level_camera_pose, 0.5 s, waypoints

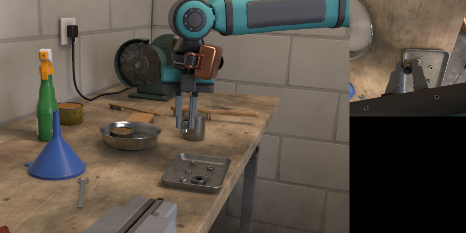R 33 255 948, 0 100 0, 100 0 2, 16. Camera 345, 1 25 97, 100 -4 0
R508564487500600500600500502016

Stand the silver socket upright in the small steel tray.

R518567481501600500600499495000
